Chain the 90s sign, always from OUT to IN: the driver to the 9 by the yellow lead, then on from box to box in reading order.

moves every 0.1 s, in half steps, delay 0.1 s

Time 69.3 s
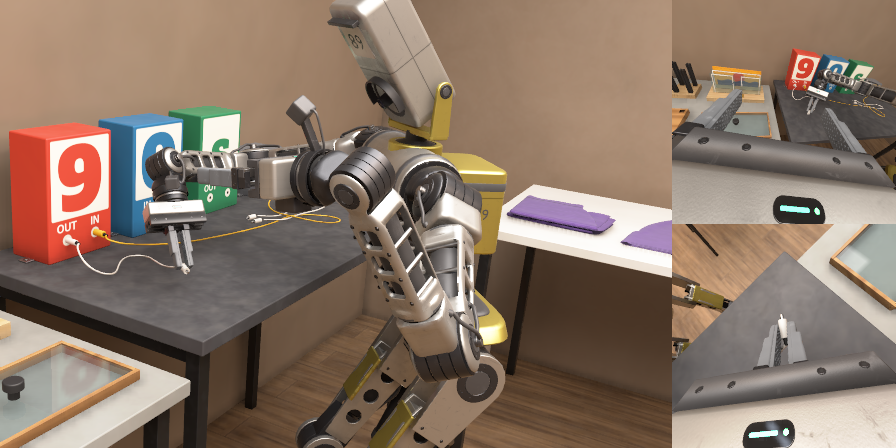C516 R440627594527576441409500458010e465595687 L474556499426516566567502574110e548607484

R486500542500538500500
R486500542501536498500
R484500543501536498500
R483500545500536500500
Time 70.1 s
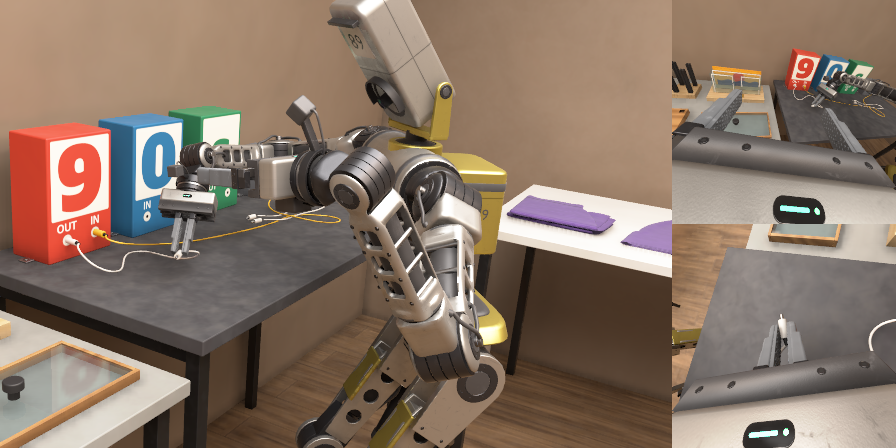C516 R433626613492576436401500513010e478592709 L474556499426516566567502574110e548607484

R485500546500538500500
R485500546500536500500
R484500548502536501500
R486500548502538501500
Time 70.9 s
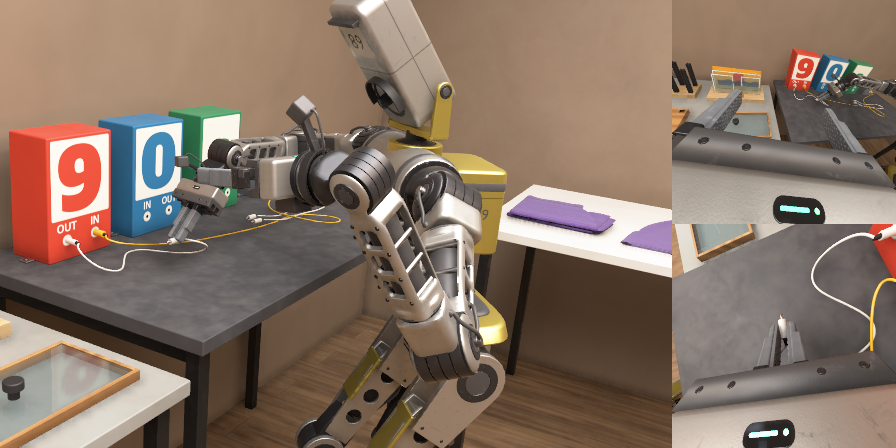C516 R427626634459577450423500563010e491587721 L474556499426516566567502574110e548607484

R486500548500538500500
R488500549500536500500
R487500551500536500500
R488500549500538500500
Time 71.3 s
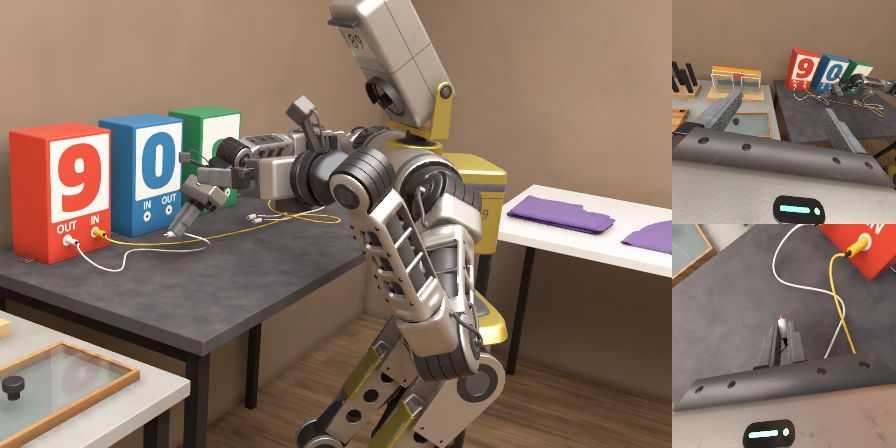C516 R424626644447576464443500582010e495585724 L474556499426516566567502574110e548607484

R488500549501538498500
R489500550501538498500
R489500552500536500500
R489500550500536500500
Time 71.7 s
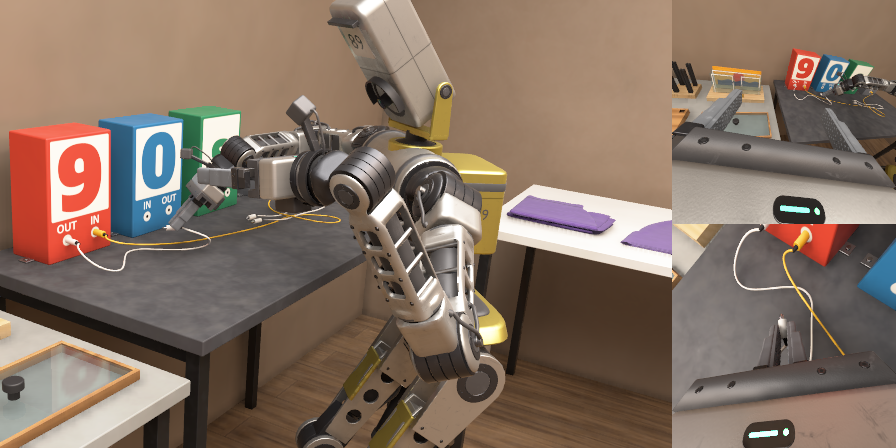C516 R421626655439577480469500595011e497584725 L474556499426516566567502574110e548607484

R489498550500538500500
R489498550500538500500
R489500550500536500500
R489502550502536501500e494492498
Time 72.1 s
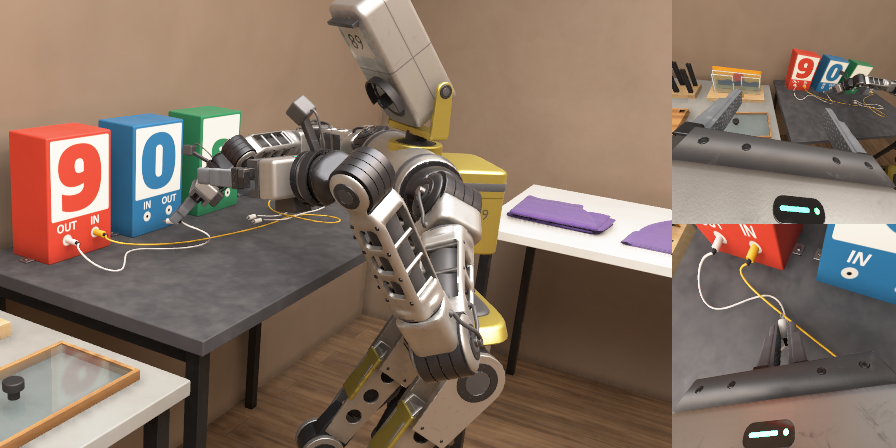C516 R419626666436577497496500600011e498584725 L474556499426516566567502574110e548607484

R487504551502538501500e493496497
R481506549500538500500
R474514545500536500500
R464518543500534500500
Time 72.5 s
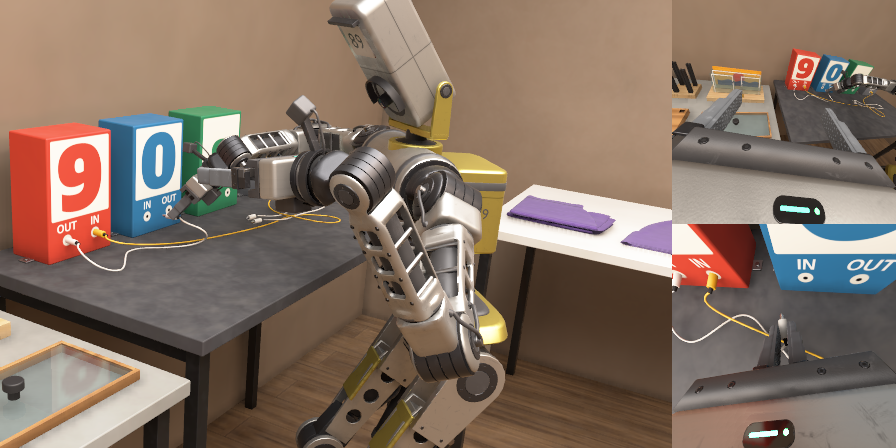C516 R416627677438577516524500597011e495584724 L474556499426516566567502574110e548607484

R462522538500532500500
R467520527500524500500
R475516518500516500500
R485508511500508500500
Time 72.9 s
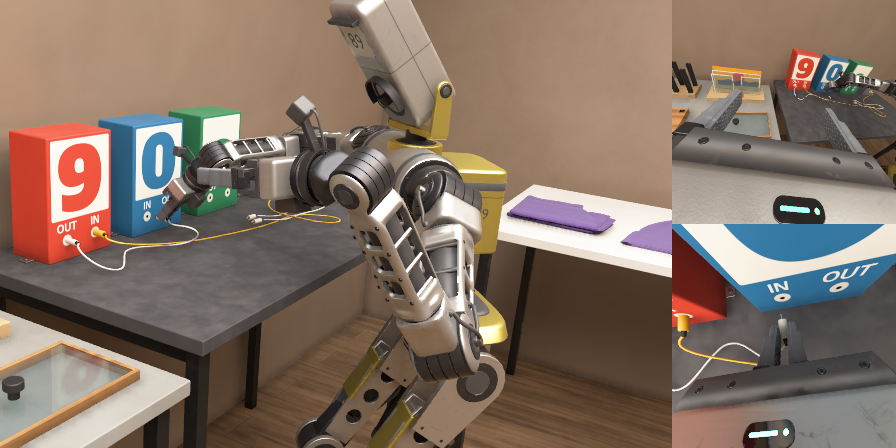C516 R408631684442577528544500590011e490588720 L473556499426516566567502574110e548607484

R493504506500504500500
R497500501
hold
hold
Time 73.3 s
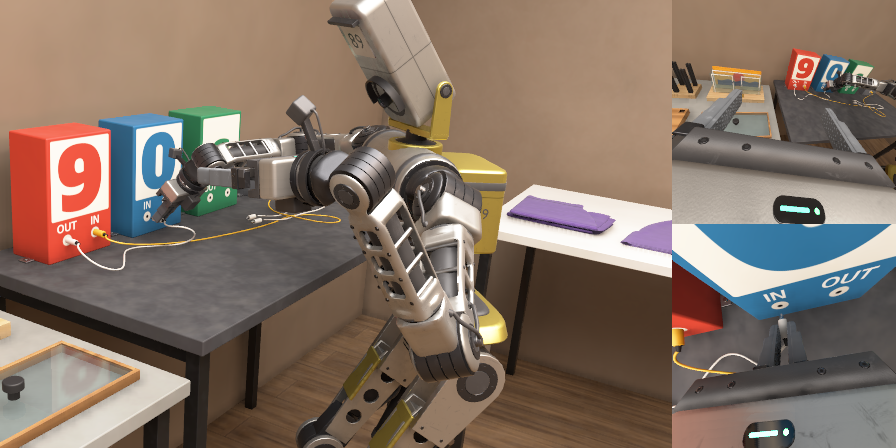C516 R407632685443577530547500588011e489588719 L474556499426516566567502574110e548607484

hold
R492500503
R485500509502500501500
R482500512
R483500510
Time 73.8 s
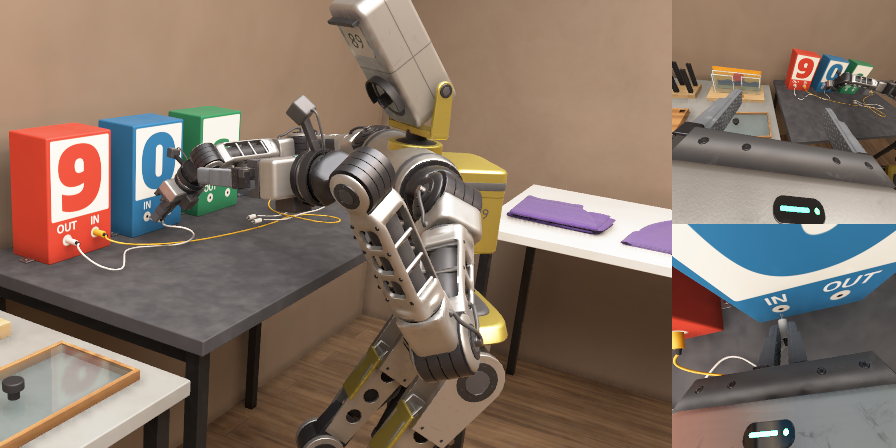C516 R405632687443576530547500588011e489589719 L474556499426516566567502574110e548607484

R483498508
R481496509
R478496510
R477494512
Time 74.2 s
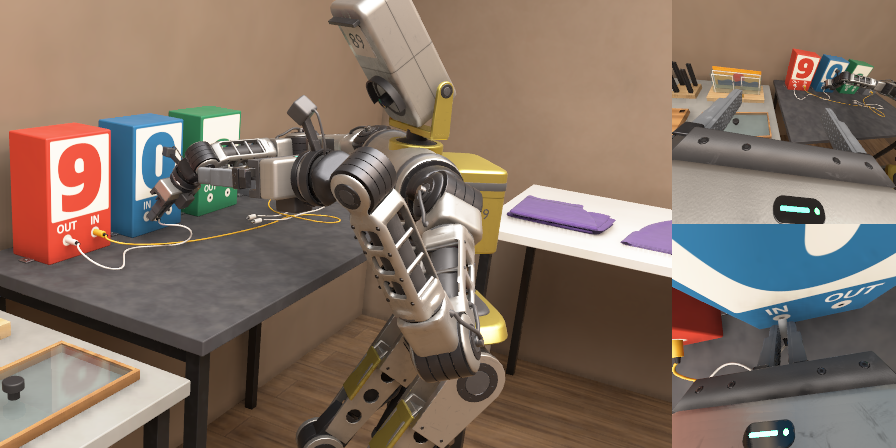C516 R402632688444577530547499588011e488589718 L474556499426516566567502574110e548607484

R481494509
hold
hold
R491496505
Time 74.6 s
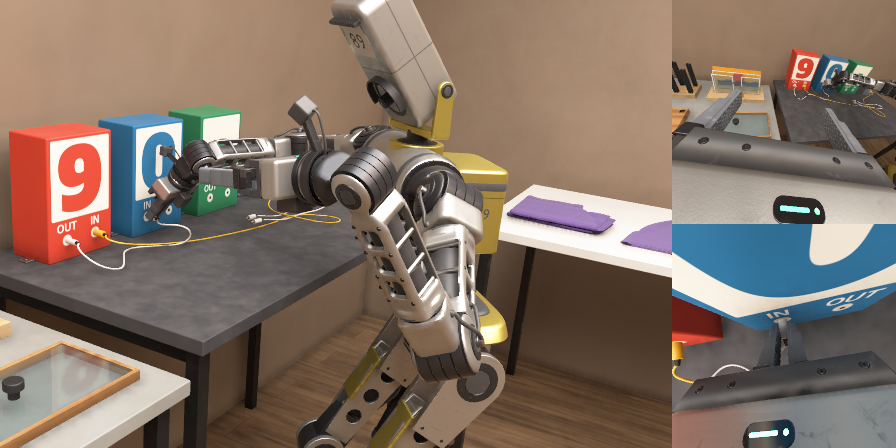C516 R402632688445578530547499588011e487589718 L474556499426516566567502574110e548607484

R500500500
R503500499
hold
hold
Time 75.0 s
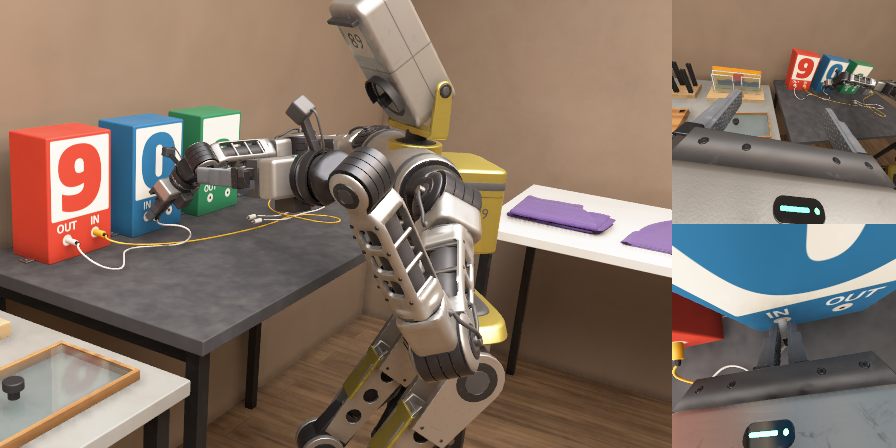C516 R402632688443576530547500588011e488589718 L473556499426516566567502574110e548607484

R501500498500500500519
hold
hold
hold
R503498499
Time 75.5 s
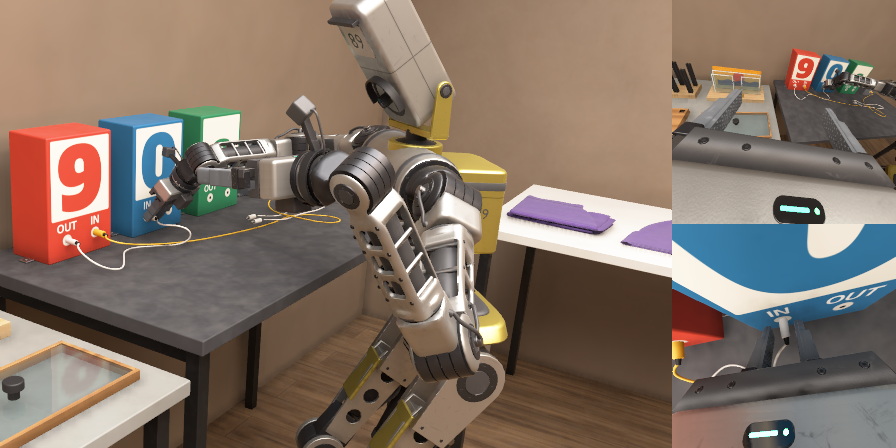C516 R402632688443576530547500588030e488589718 L474556499426516566567502574110e548607484

R513486495
R526472490
R541458490500496500500
R554454495500488500500
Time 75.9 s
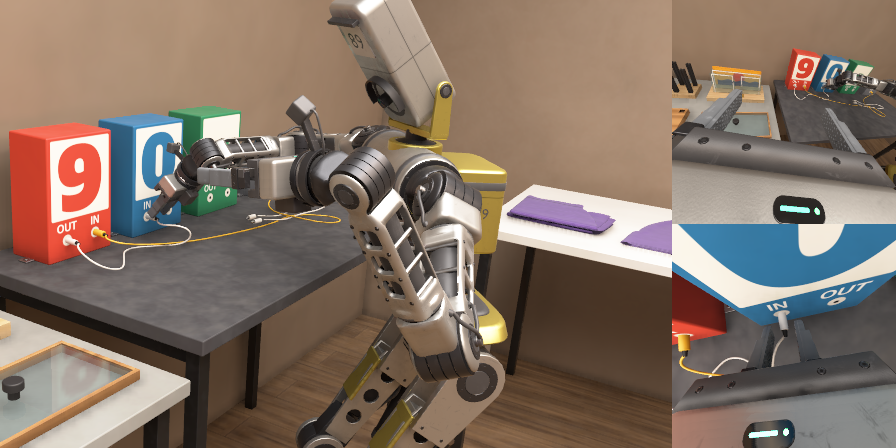C516 R408626686442576530546500589030e491587720 L473556499426516566567502574110e548607484

R558468518501478498500
R555486539499470497500
R553498549498464499500
R552502551500464500500
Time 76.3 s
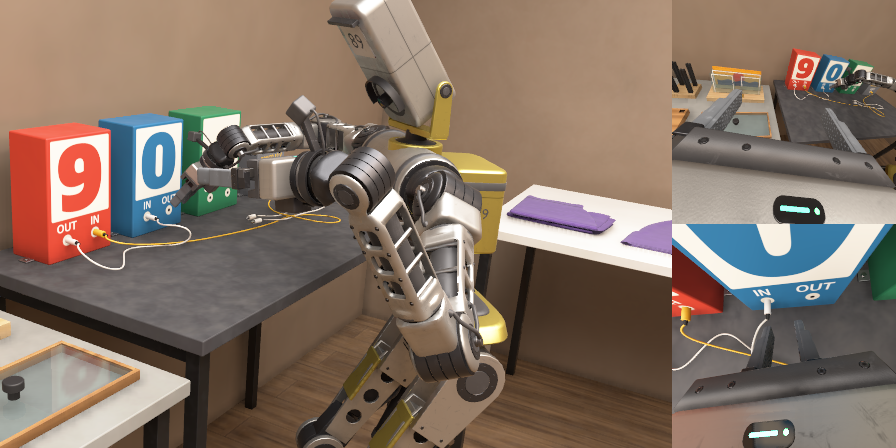C516 R420622693438576517526500597030e509576730 L474556499426516566567502574110e548607484

R551502553500464500500
R550500552498464499500e600440510
R552500551498464499500
R550500550500464500500
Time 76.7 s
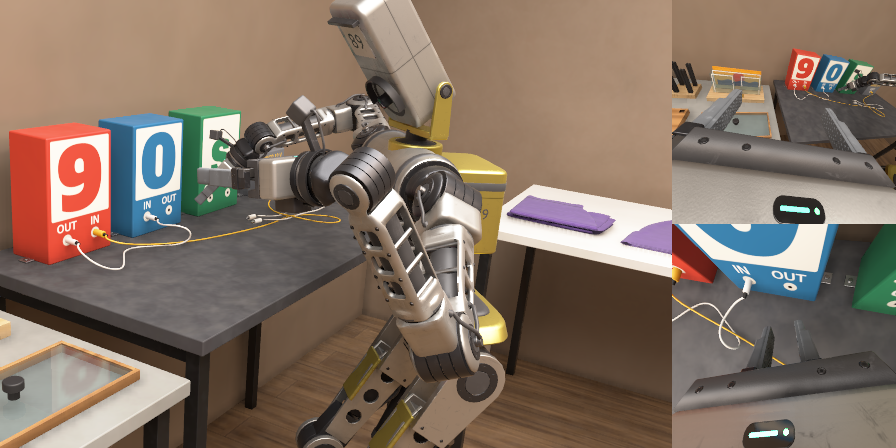C516 R431622704436577499499500600030e530563733 L474556499426516566567502574110e548607484

R549500549500466500500
R546500550500466500500
R550500552502466501500e560504493
R551500553500464500500e560534497
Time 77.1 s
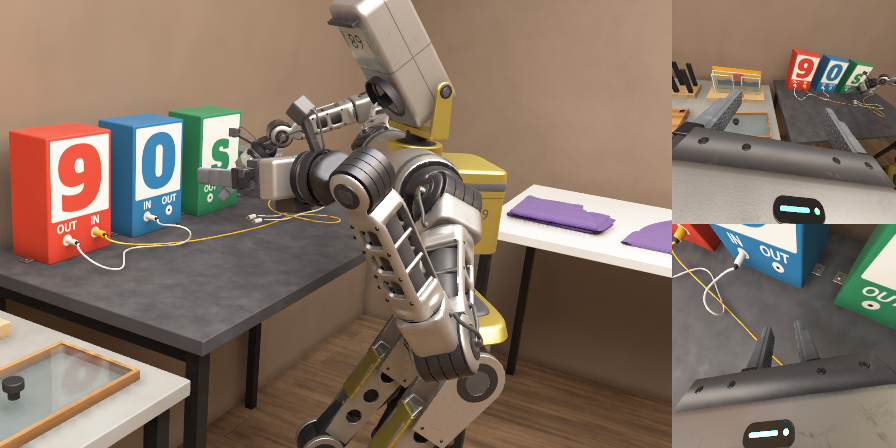C516 R442622715438577484475499597030e544557731 L474556499426516566567502574110e548607484

R553502549500464500500e549540497
R553502549500462500500e538540497
R553502549501462498500e527540498
R554500552501462498500e518534499
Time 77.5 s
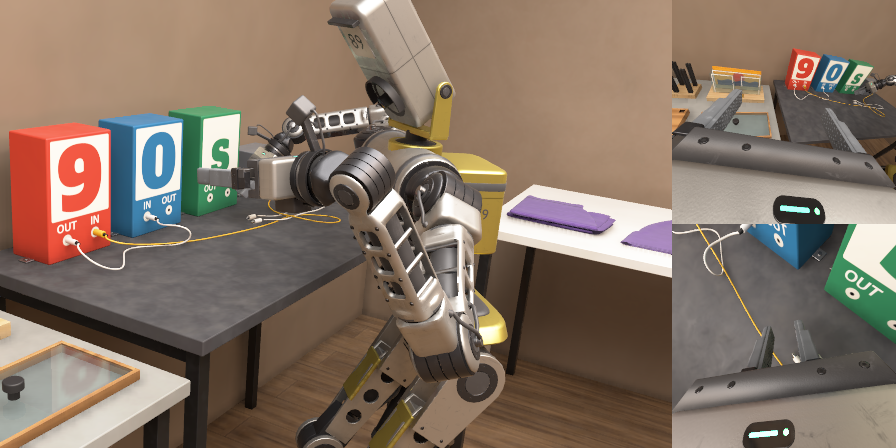C516 R454623726444577468450500587030e553566730 L474556499426516566567502574110e548607484

R554500552500462500500e509522499
R555502550500464500500e499518502
R548510545500466500500
R541518537500468500500
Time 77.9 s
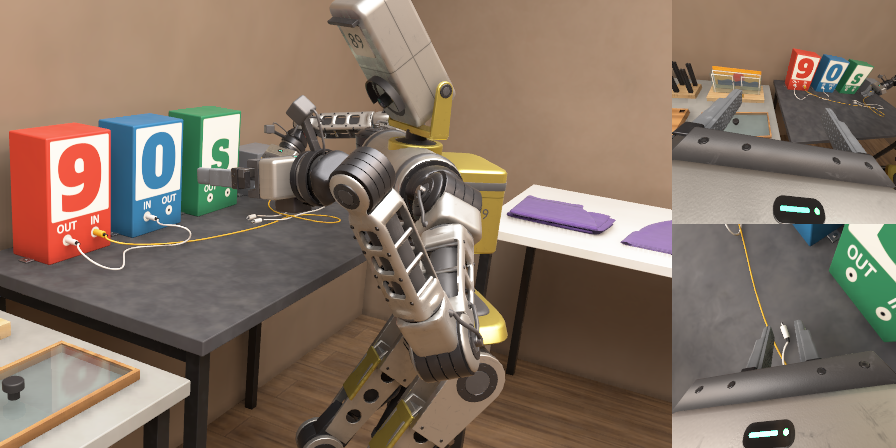C516 R465623737455576454429500570030e554571730 L474556499426516566567502574110e548607484

R524524521502478501500
R506528502503490499500
R498522495
R497512497
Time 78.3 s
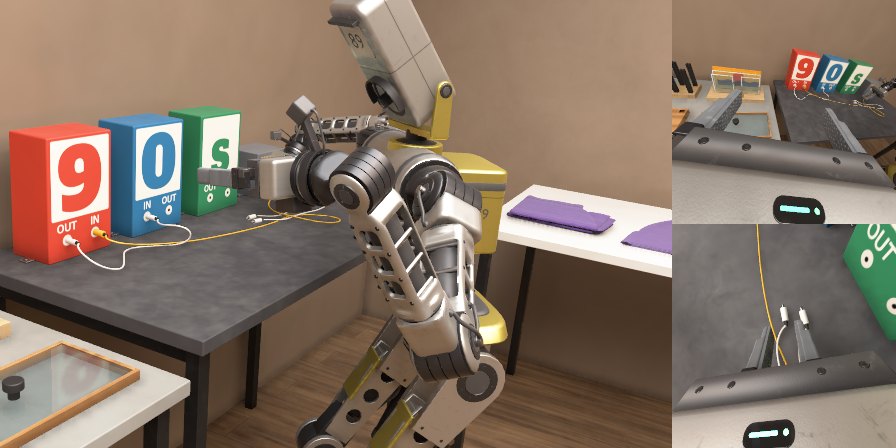C516 R468628739460577450422500562030e551572731 L474556499426516566567502574110e548607484

R498504499500500500500
hold
hold
R493512491500500500494
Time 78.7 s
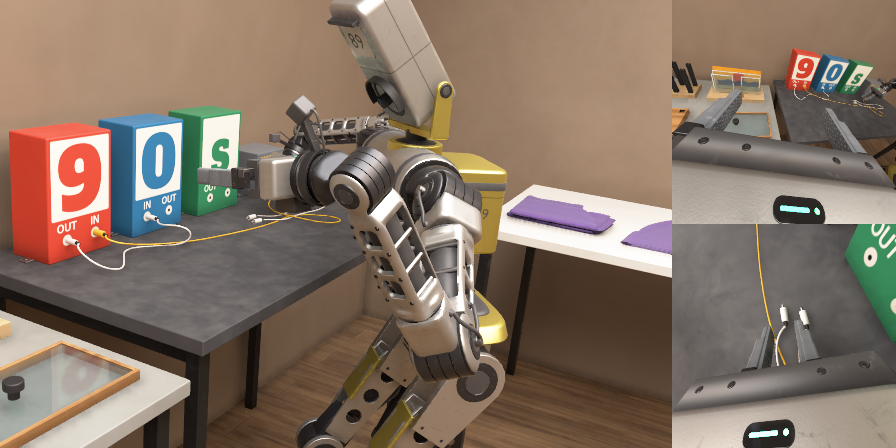C516 R468629739460577450422500562030e551572731 L474556499426516566567502574110e548607484

R486524481
R482530477
R482534475
R483534478
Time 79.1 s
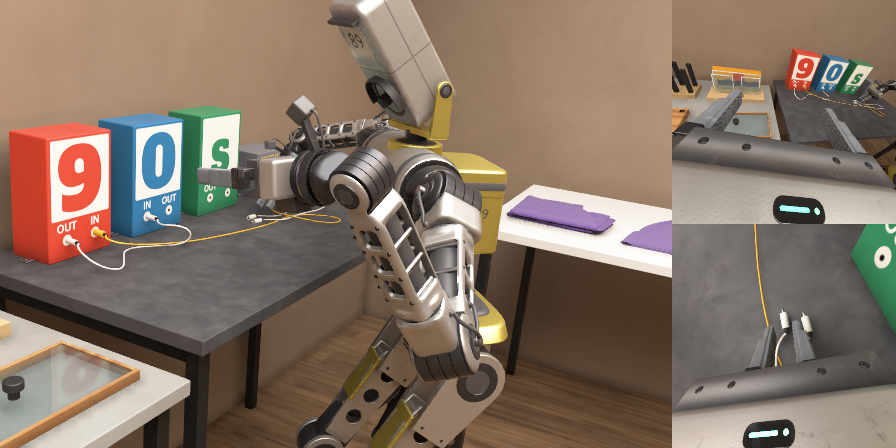C516 R464635734460577450422500562024e549573732 L474556499426516566567502574110e548607484

R487530484
R491526490
R494522493
R497514497
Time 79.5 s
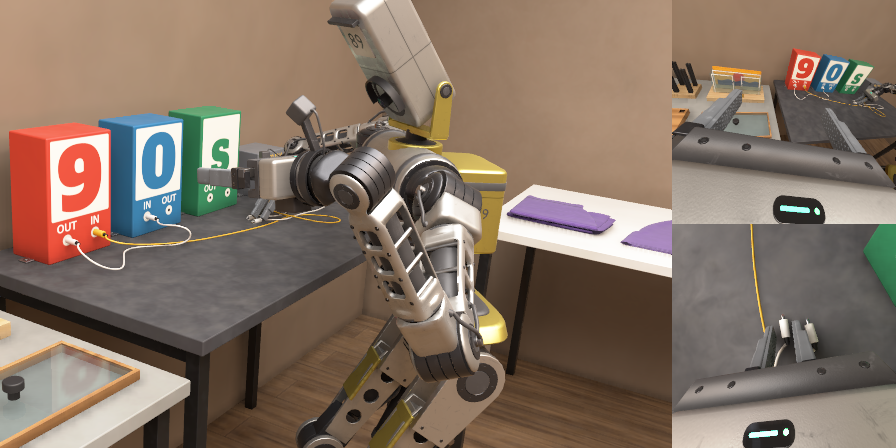C516 R462641732460577450422500562024e546574732 L474556499426516566567502574110e548607484

hold
hold
R500500500500500500476
hold
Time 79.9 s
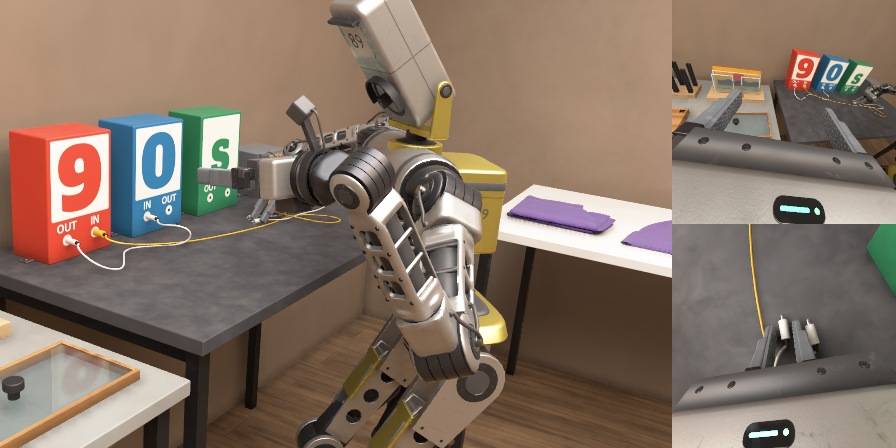C516 R462642731460577450422500562019e546574732 L474556499426516566567502574110e548607484

hold
hold
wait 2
R499480502500506500500
R497460501500516500500
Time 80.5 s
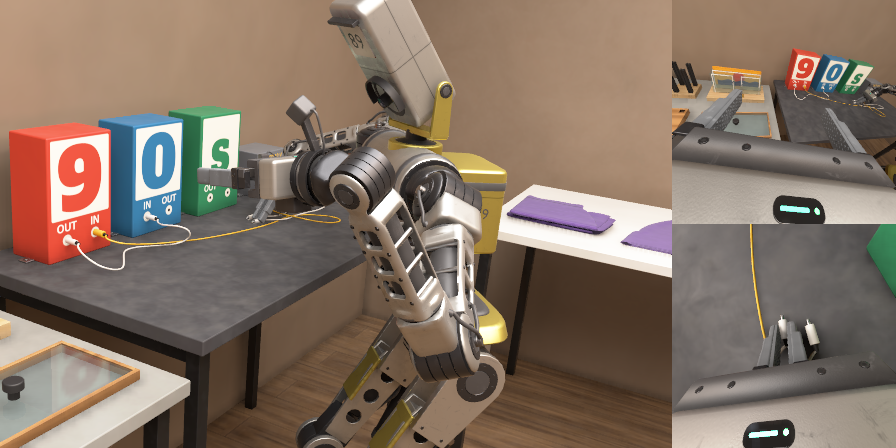C516 R462641732460577450422500563011e547574732 L474556499426516566567502574110e548607484

R493446497500526500500
R487442490500532500500e537484490
R476450481500536500500e525480491
R467466471499536502500
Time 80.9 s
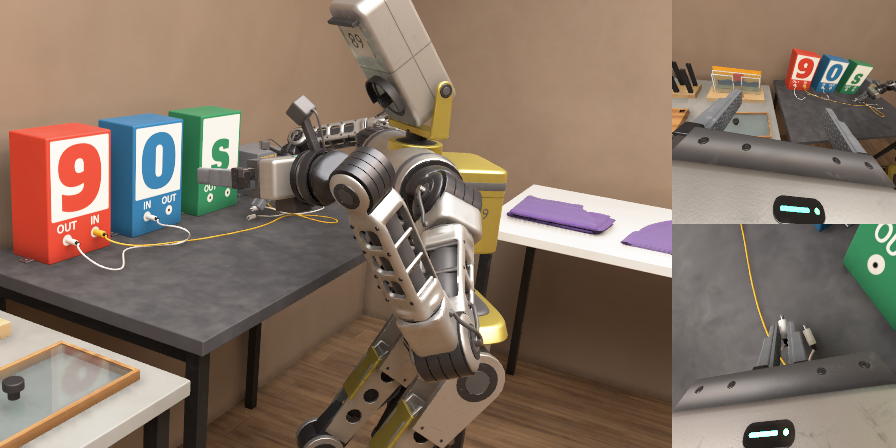C516 R460630730450577460437500577011e554569730 L474556499426516566567502574110e548607484

R460482461500538500500
R454492456500538500500
R451498453500538500500
R452498453500538500500
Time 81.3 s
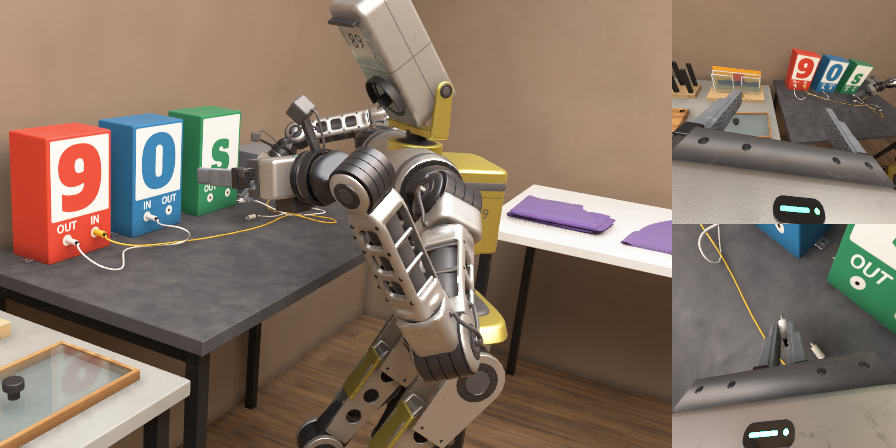C516 R451626722441577475460499592011e550560730 L474556499426516566567502574110e548607484

R458498456497534501500e451448498
R464500458497530501500e450470500
R464500458498532499500e456504507
R460500457498534499500
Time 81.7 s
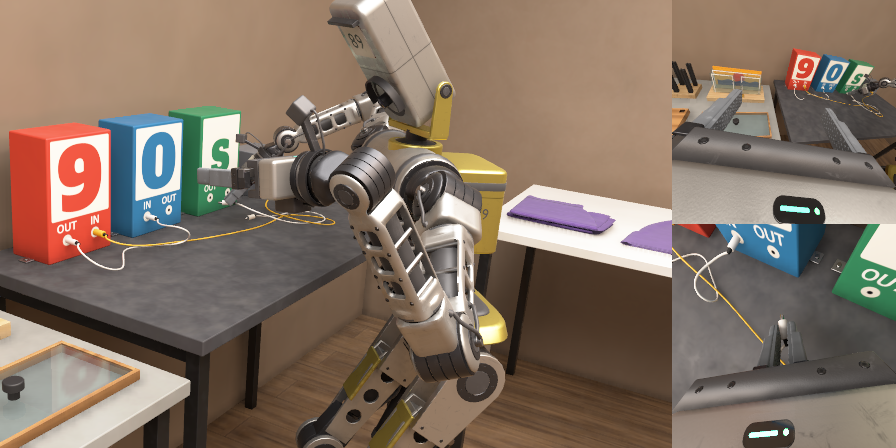C516 R442626712437577490483500599011e539554731 L474556499426516566567502574110e548607484

R455498459499538502500
R454498461501540503500
R452500464502540501500
R448506473500540500500
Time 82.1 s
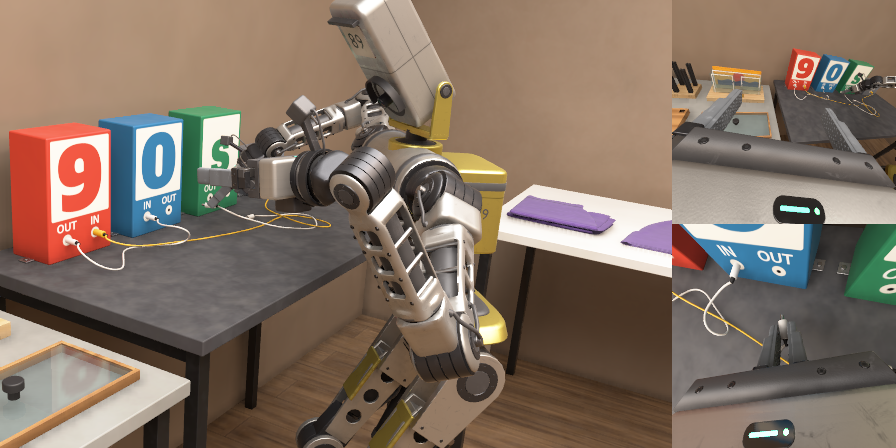C516 R432626703436577507511500599011e525565733 L474556499426516566567502574110e548607484

R447512486499538502500
R447520501500536500500
R452522510500530500500
R463520515500522500500
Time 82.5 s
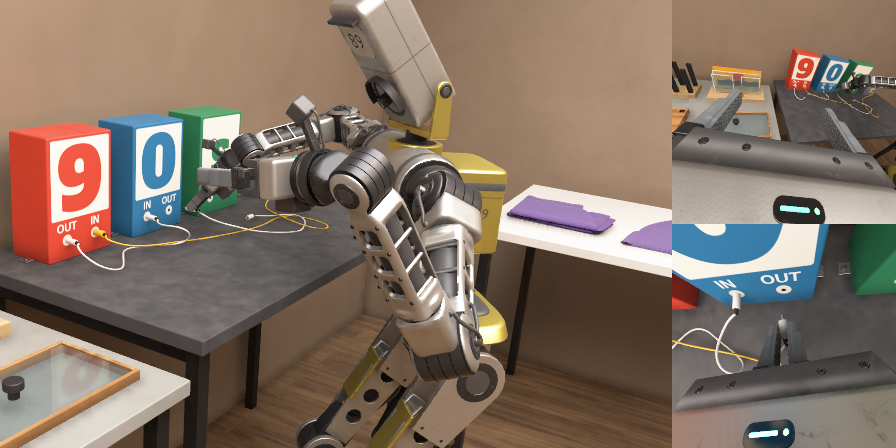C516 R420629701441577524538500593011e509577730 L474556499426516566567502574110e548607484

R477512514500514500500
R488506508500508500500
R494502504
hold
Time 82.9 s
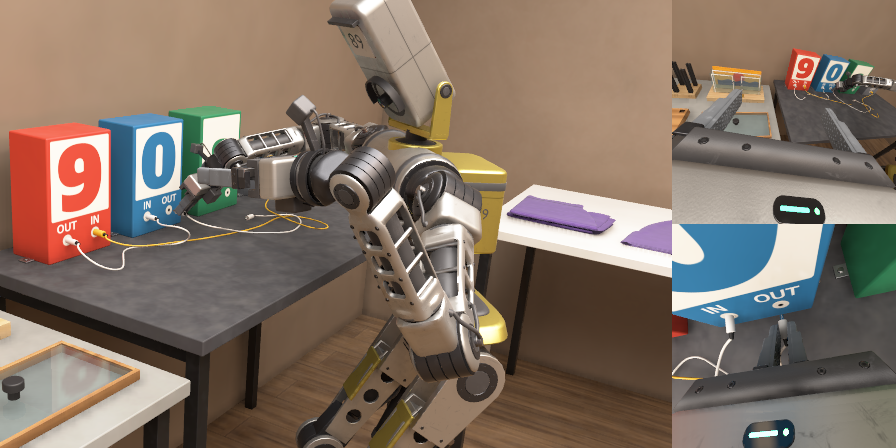C516 R416632703443577530546500589011e505580729 L474556499426516566567502574110e548607484

R500500500500500500500
hold
hold
R493502506
R486502512
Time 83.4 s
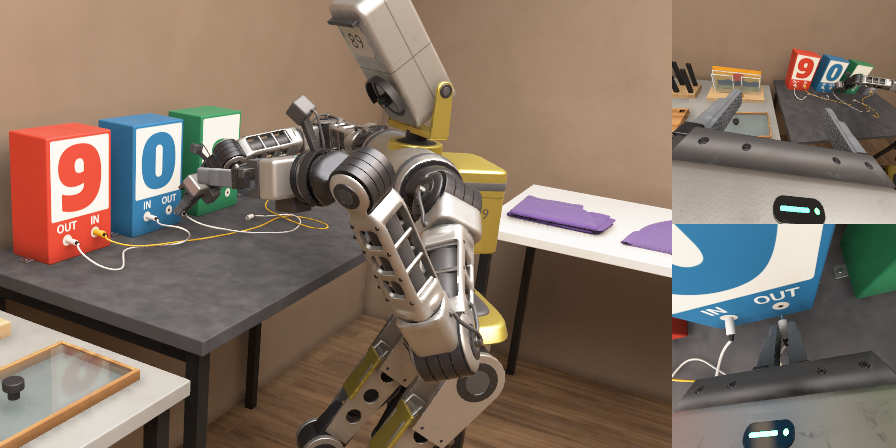C516 R415632704443577530547500589011e505580729 L474556499426516566567502574110e548607484

R482502512
R481500509
R483498508
R481496509
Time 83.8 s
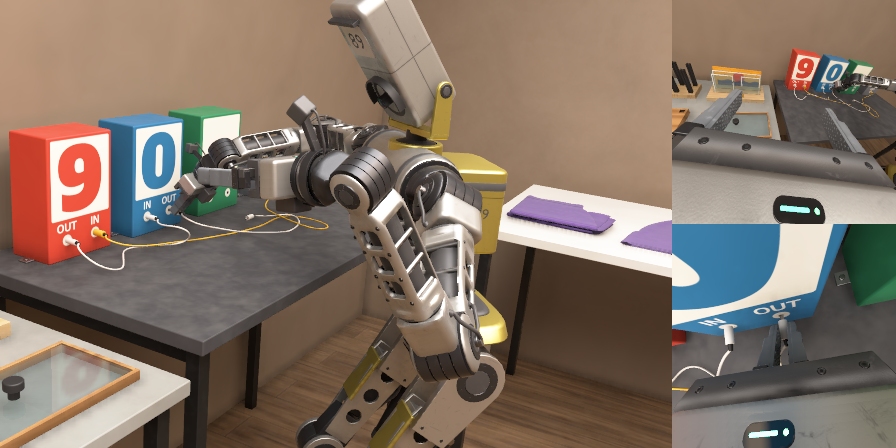C516 R412632705444577529546500589011e503581728 L474556499426516566567502574110e548607484

R480496511
R477496512
R483496510
hold
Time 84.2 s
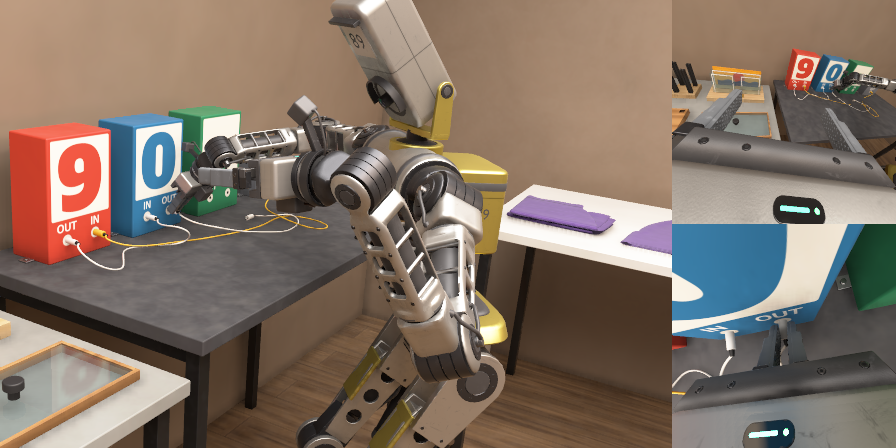C516 R411632706445578529546500589011e502582727 L474556499426516566567502574110e548607484

hold
R493498506
R502500501
R503500499
R503500499
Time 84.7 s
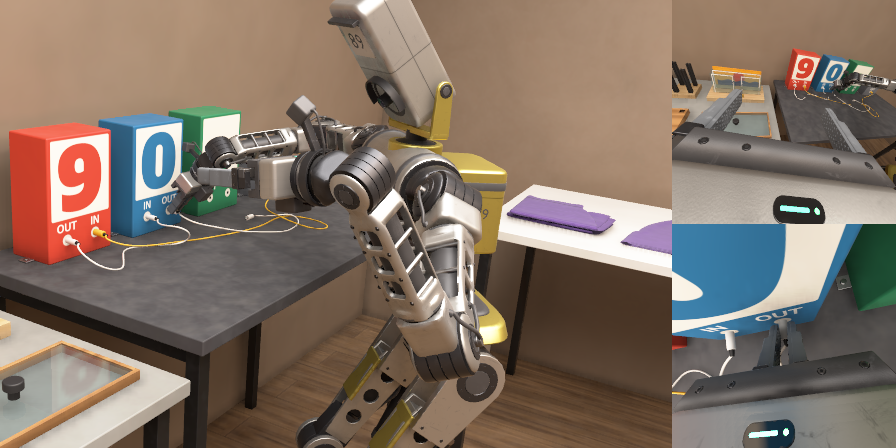C516 R411632706443577530546500589011e503581728 L473556499426516566567502574110e548607484

hold
hold
R503500499500500500519
hold
hold
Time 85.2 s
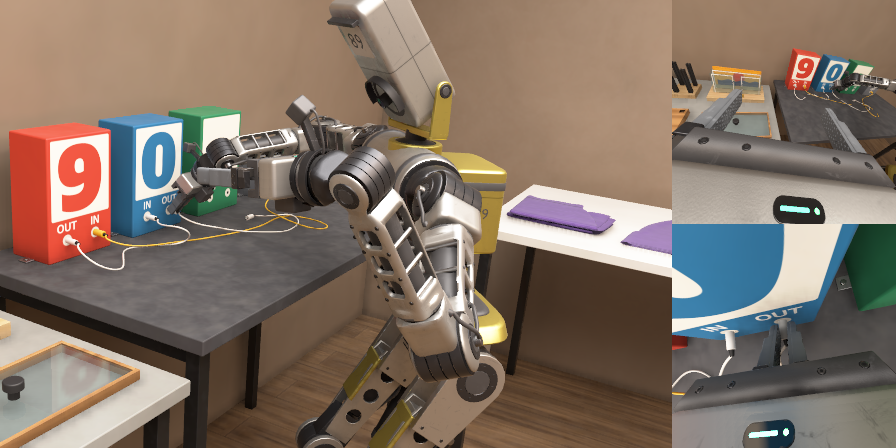C516 R411632706443577530546500589029e503581728 L474556499426516566567502574110e548607484

hold
R508492497
R519478491
R536462487500496500500
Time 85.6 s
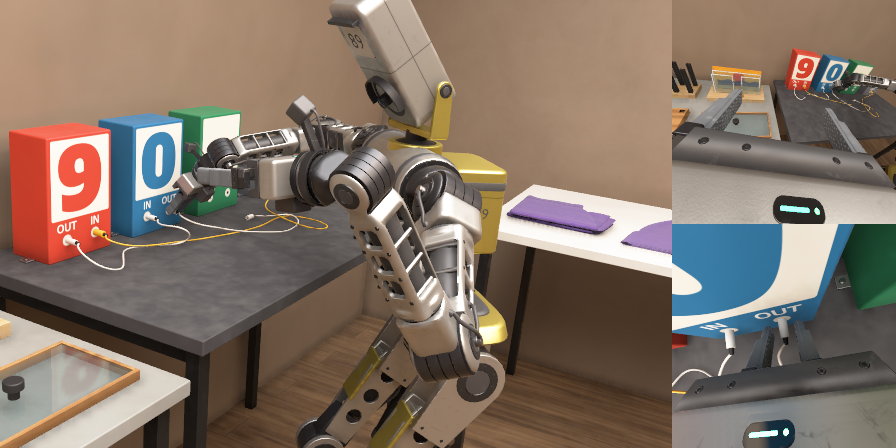C516 R413631705443577530547500588030e504580729 L473556499426516566567502574110e548607484

R551454492500490500500
R555460508500480500500
R549480528500470500500
R544496540501464498500
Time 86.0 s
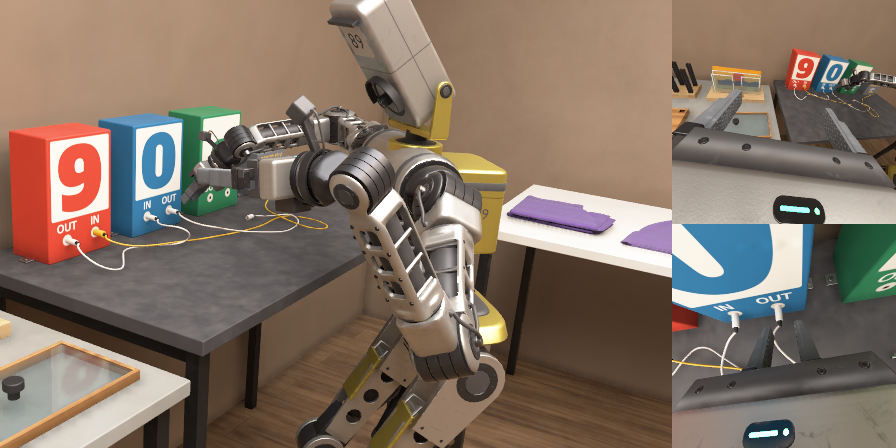C516 R423622705440576524537500593030e518570733 L474556499426516566567502574110e548607484

R541500546500462500500
R541502546498462499500
R541500546498462499500e565456491
R539500545500462500500e557466490
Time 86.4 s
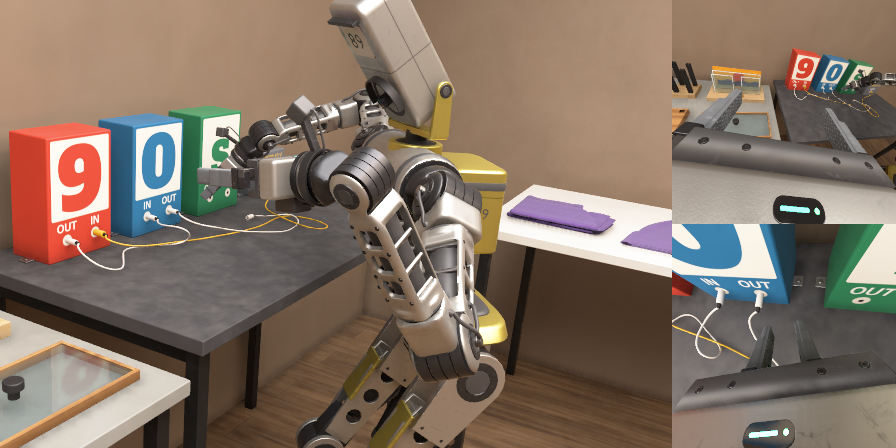C516 R432623715436577506509500600030e535558732 L474556499426516566567502574110e548607484

R538500544502464501500e545482491
R538500544502464501500e547510496
R539500545500464500500e546532500
R542502544500462500500e539542501
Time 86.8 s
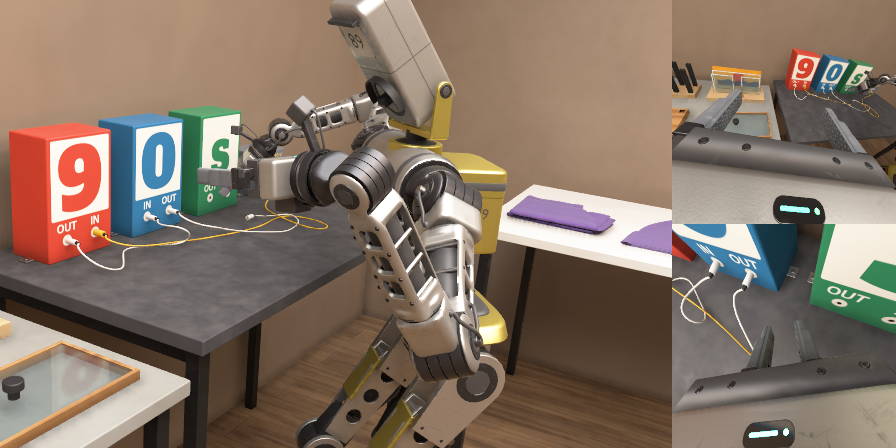C516 R441622725437577489483500599030e545559731 L474556499426516566567502574110e548607484

R543502542500460500500e532542501
R543500542500460500500e519540502
R544500545501460498500
R544500545500460500500
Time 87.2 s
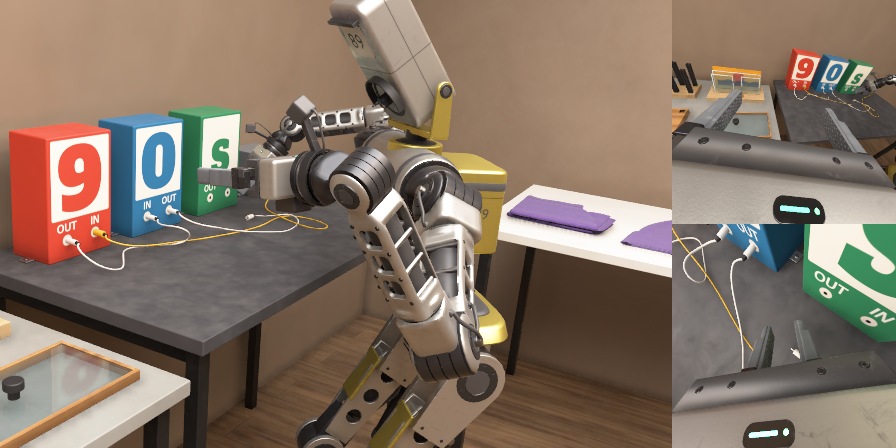C516 R450623735442576471456500590030e550567731 L474556499426516566567502574110e548607484

R544500545500460500500
R542504544500462500500
R537512540500464500500
R529520528503470499500
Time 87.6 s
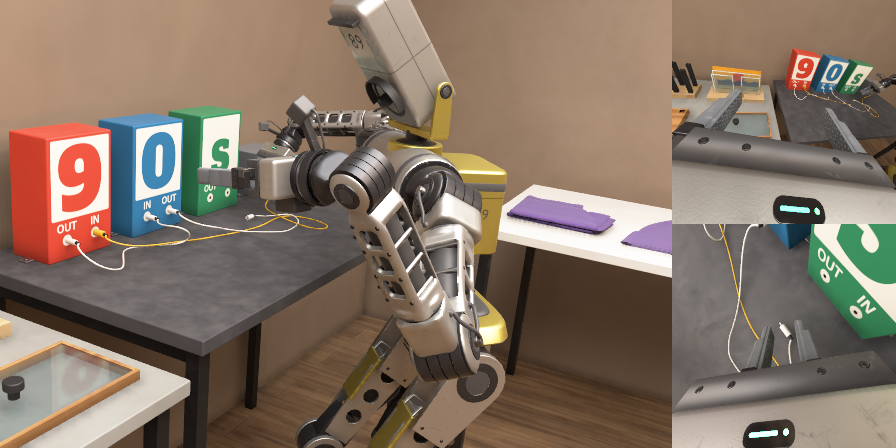C516 R460623745453576456432500573030e546571732 L474556499426516566567502574110e548607484

R513528510503482499500
R501528498500492500500
R497518497
R497508497
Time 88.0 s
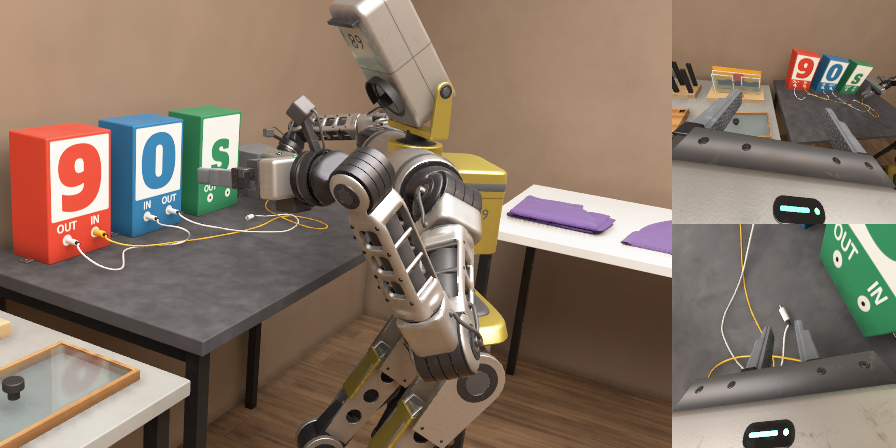C516 R462628747458576451424500565030e543573733 L474556499426516566567502574110e548607484

hold
hold
hold
R492512492500500500504
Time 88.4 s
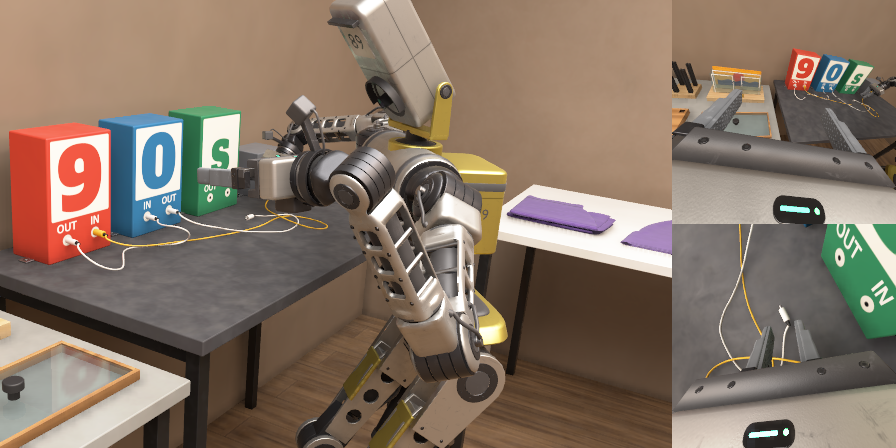C516 R462629746458576451424500565030e543573733 L474556499426516566567502574110e548607484

R485524485
R479530478
R480534476
R483534480
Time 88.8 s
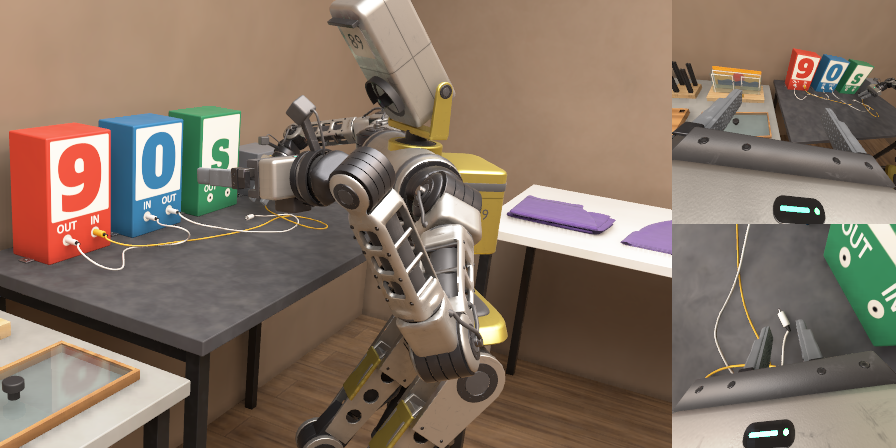C516 R459634743458576451424500565034e540573733 L474556499426516566567502574110e548607484

R487530486
R491526490
R492522492
R495514496
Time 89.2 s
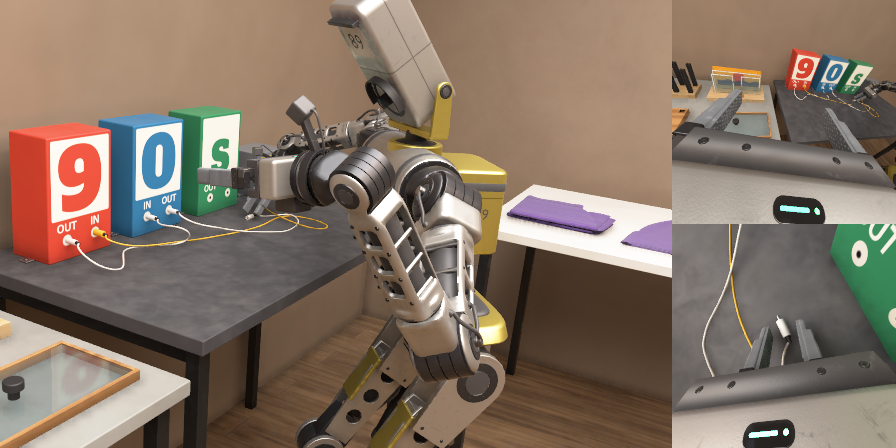C516 R456641740458576451424500565034e538574734 L474556499426516566567502574110e548607484

hold
hold
R502498501501500498466
hold
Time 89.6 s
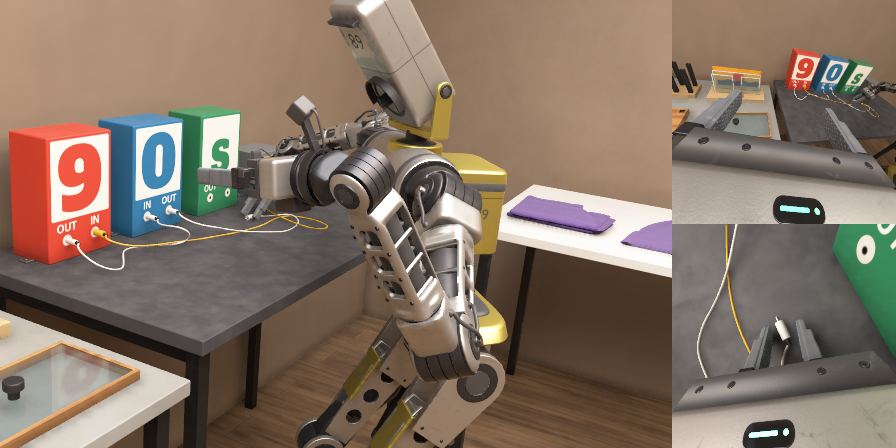C516 R456642739458576451424500565034e537574734 L474556499426516566567502574110e548607484

R500500500500500500500
hold
hold
hold
R499490502500506500500
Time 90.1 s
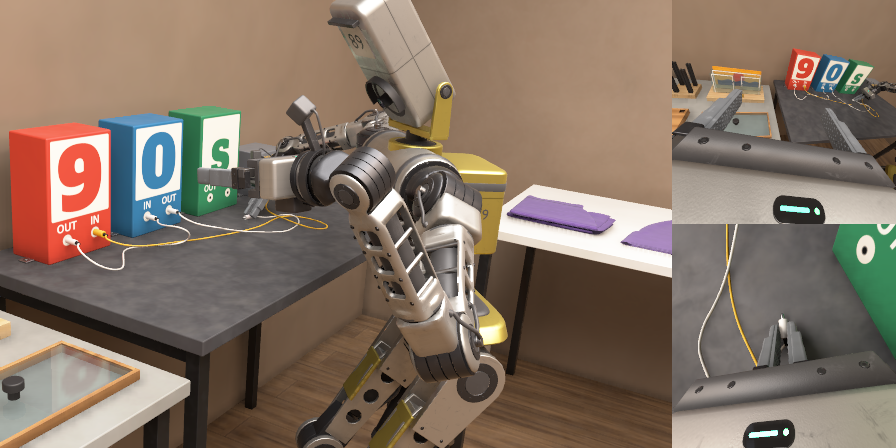C516 R456642739459577451424500565011e537574734 L474556499426516566567502574110e548607484

R497478501500516500500
R497466503500524500500e537496496
R495460507500530500500e540492493
R493464510499534502500
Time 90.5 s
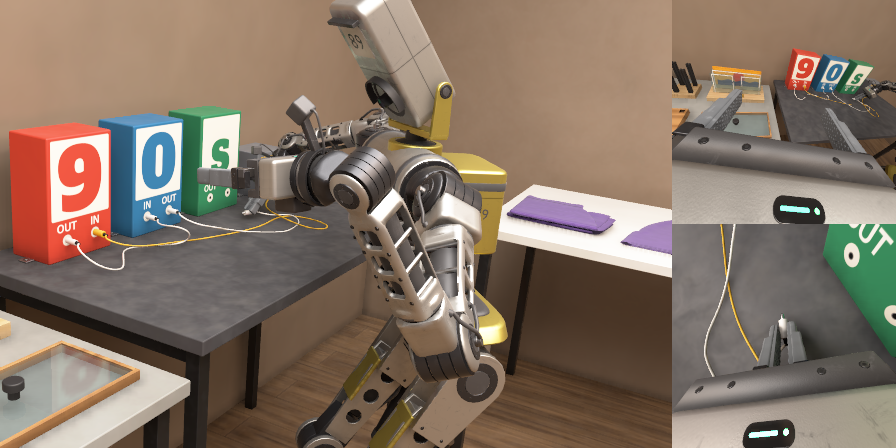C516 R455636740452577457433500574011e544573733 L474556499426516566567502574110e548607484

R494476513500536500500
R491486516500538500500
R492494518500538500500
R492496518499536502500
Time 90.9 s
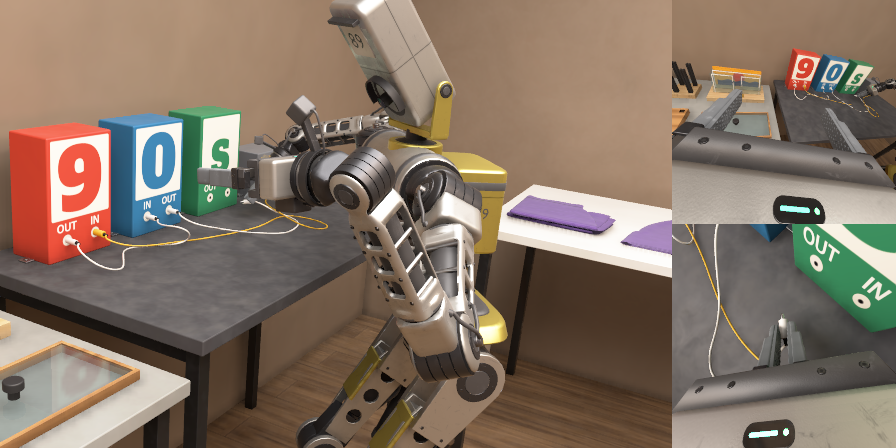C516 R453631743442577472456500590011e549569731 L474556499426516566567502574110e548607484

R494498519500536500500
R492498518500536500500
R493500521500538500500
R495500522500538500500
